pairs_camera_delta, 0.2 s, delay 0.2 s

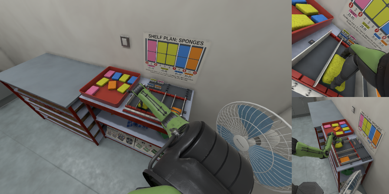R -10 30 897, 2 73 68, 39 -64 67, 95, tips 15 -8 124, 21 101 125, 4 102 125, -13 97 121. Base. Head -49 46. Camera 716, 0 -70 -72

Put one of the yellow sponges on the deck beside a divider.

position x=+1 y=+16 z=+15 rotation rx=+0.4 ry=-0.9 rz=+0.8 grip=-2 thumb thumb_x=+0 thumb_y=+1 thumb_z=+0 index index_x=+0 index_y=+0 index_z=+0 middle middle_x=+0 middle_y=+1 middle_z=+0 ring ring_x=+0 ring_y=+1 ring_z=+0 | base forward=+0 left=+0 turn_left=+0.0 | head pan=+0.1 tilt=+0.0
